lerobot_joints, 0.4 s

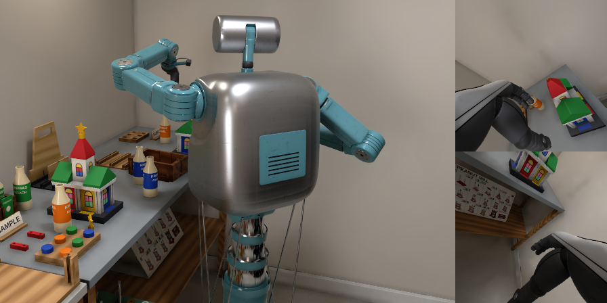R joints -44 34 23 144 31 -64 16, 249 -350 0, -9 0 -100, 100 0 -9, 96, tips 15 -12 123, 21 106 124, 4 106 125. L joints 105 16 -80 77 76 -71 31, 593 4 297, 1 -1 -100, -85 52 -1, 69, tips 15 -4 124, 21 -89 126, 4 -88 125. Torso joints 319. Base. Camera -1129 837 664, 80 -52 -31, -53 -84 4
{"right_j1.pos": -44.5, "right_j2.pos": 33.9, "right_j3.pos": 23.5, "right_j4.pos": 143.6, "right_j5.pos": 30.8, "right_j6.pos": -63.9, "right_j7.pos": 16.4, "right_grip.pos": 100, "right_thumb_x.pos": 15.0, "right_thumb_y.pos": -12.0, "right_thumb_z.pos": 123.1, "right_index_x.pos": 21.2, "right_index_y.pos": 105.6, "right_index_z.pos": 124.2, "right_middle_x.pos": 4.0, "right_middle_y.pos": 106.3, "right_middle_z.pos": 125.3, "left_j1.pos": 104.7, "left_j2.pos": 16.2, "left_j3.pos": -80.2, "left_j4.pos": 76.7, "left_j5.pos": 75.7, "left_j6.pos": -70.6, "left_j7.pos": 31.3, "left_grip.pos": 72, "left_thumb_x.pos": 15.0, "left_thumb_y.pos": -4.2, "left_thumb_z.pos": 124.3, "left_index_x.pos": 21.4, "left_index_y.pos": -88.7, "left_index_z.pos": 125.6, "left_middle_x.pos": 3.7, "left_middle_y.pos": -88.5, "left_middle_z.pos": 125.3, "t1.pos": 319.0, "forward.pos": 0.0, "left.pos": 0.0, "turn_left.pos": 0.0}

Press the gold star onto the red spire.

{"right_j1.pos": -44.4, "right_j2.pos": 33.9, "right_j3.pos": 23.4, "right_j4.pos": 143.5, "right_j5.pos": 30.8, "right_j6.pos": -63.8, "right_j7.pos": 16.4, "right_grip.pos": 100, "right_thumb_x.pos": 15.0, "right_thumb_y.pos": -12.0, "right_thumb_z.pos": 123.1, "right_index_x.pos": 21.2, "right_index_y.pos": 105.6, "right_index_z.pos": 124.3, "right_middle_x.pos": 4.0, "right_middle_y.pos": 106.3, "right_middle_z.pos": 125.3, "left_j1.pos": 104.6, "left_j2.pos": 16.0, "left_j3.pos": -80.3, "left_j4.pos": 76.4, "left_j5.pos": 75.8, "left_j6.pos": -70.6, "left_j7.pos": 31.2, "left_grip.pos": 73, "left_thumb_x.pos": 15.1, "left_thumb_y.pos": -3.6, "left_thumb_z.pos": 124.3, "left_index_x.pos": 21.4, "left_index_y.pos": -88.9, "left_index_z.pos": 125.6, "left_middle_x.pos": 3.8, "left_middle_y.pos": -88.7, "left_middle_z.pos": 125.3, "t1.pos": 319.0, "forward.pos": -41.7, "left.pos": -57.4, "turn_left.pos": 13.5}
